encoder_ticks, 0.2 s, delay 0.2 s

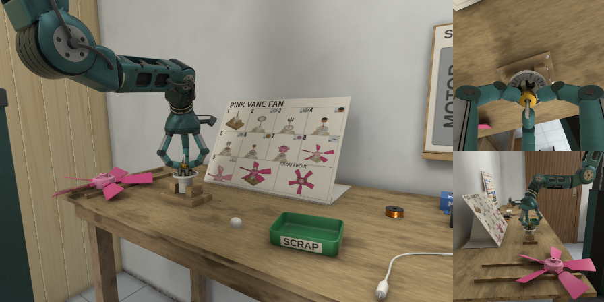R joints 39 10 82 27 -62 135, 427 -220 871, -1 0 -100, -100 -1 1, 27, tips 0 -21 136, 19 11 136, -20 11 136. Torso joints 826. Base. Camera -331 -291 1035, 99 -5 -16, -6 -100 -3
2487,2161,2977,2358,1344,3578,27,0,-21,136,19,11,136,-20,11,136,826,0,0,2048

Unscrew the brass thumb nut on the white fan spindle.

2446,2134,3011,2191,1435,3868,8,0,-13,131,6,4,128,-7,4,128,826,0,0,2048
